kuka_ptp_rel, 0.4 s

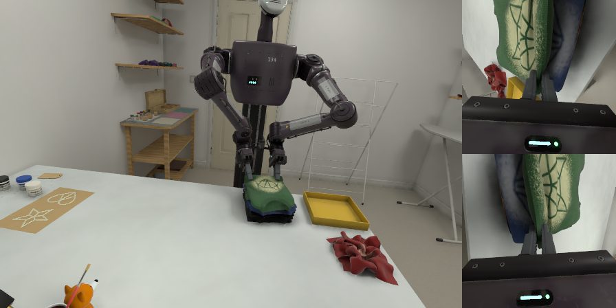R joints 76 0 -146 117 -34 -81 90, 300 -24 95, 68 23 -70, 70 10 71, 7. L joints 55 23 -127 117 -66 -96 106, 282 101 95, 71 -1 -70, -70 -10 -71, 8. Torso joints 827. Base. Camera 1255 -128 548, -94 1 -34, -1 100 7

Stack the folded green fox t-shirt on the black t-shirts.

R: PTP_REL {A1 -0.08, A2 0.76, A3 0.53, A4 0.85, A5 -0.34, A6 -0.51, A7 -0.40}
R: GRIP(28.0)
L: PTP_REL {A1 -0.61, A2 0.85, A3 0.93, A4 0.77, A5 0.15, A6 -0.57, A7 -1.23}
L: GRIP(28.5)
